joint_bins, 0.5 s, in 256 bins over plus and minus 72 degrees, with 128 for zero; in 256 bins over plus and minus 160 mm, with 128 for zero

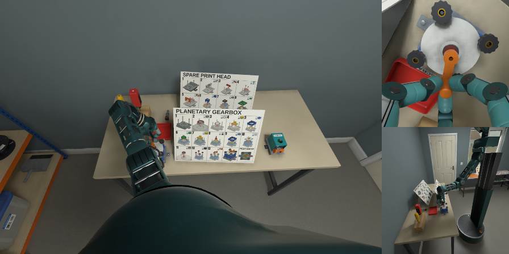R joints -17 41 52 -38 -107 -71, 570 77 128, 4 -1 -100, 16 99 0, 10, tips 0 -13 152, 12 7 152, -11 7 152. Torso joints 828. Base. Camera 100 -17 861, 55 -13 -82, -23 -97 0

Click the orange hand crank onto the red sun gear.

128 128 126 128 129 127 0 128 128 128 128 128 128 128 128 128 128 128 128 128
